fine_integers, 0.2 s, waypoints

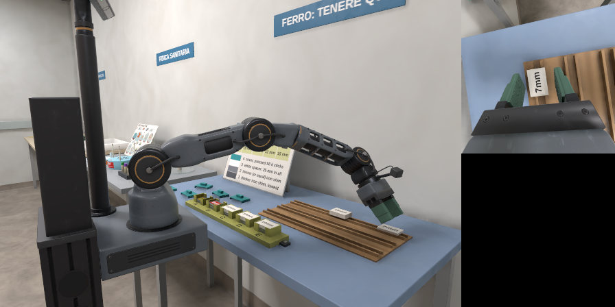R 656 -353 60, 7 -64 -77, -99 -11 0, 54. Base. Camera -182 -823 395, 52 84 -17, 85 -53 -2
65596,-35262,6005,19278,-17289,6925,5377,0,0,0

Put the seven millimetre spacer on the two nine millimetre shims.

66161,-35767,4992,19292,-17256,7024,5377,-4,3,0
